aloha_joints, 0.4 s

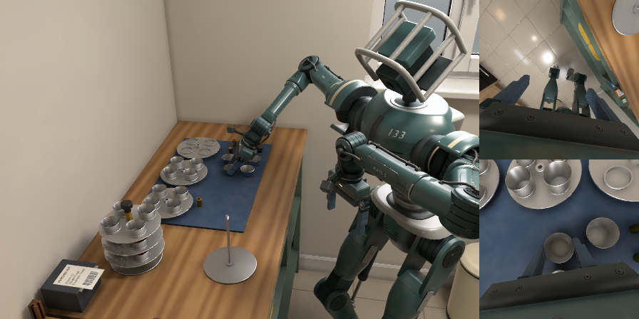R joints 72 106 -104 120 -139 43 69, 339 -535 36, 48 -28 -83, -49 -87 1, 51. L joints 109 42 -89 126 109 -93 84, 329 126 235, 0 0 -100, 0 -100 0, 110. Torso joints 418. Base. Camera 1014 917 1021, -38 -77 -51, -89 46 -4
[1.899, 0.737, -1.554, 2.195, 1.908, -1.619, 1.470, 1.00, 1.260, 1.851, -1.812, 2.095, -2.419, 0.742, 1.204, 0.47, 0.418, 0.000, 0.000, 0.000]

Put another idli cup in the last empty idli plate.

[1.899, 0.736, -1.554, 2.195, 1.908, -1.619, 1.470, 1.00, 1.262, 1.886, -1.740, 2.110, -2.325, 0.775, 1.116, 0.39, 0.418, 0.000, 0.000, 0.000]
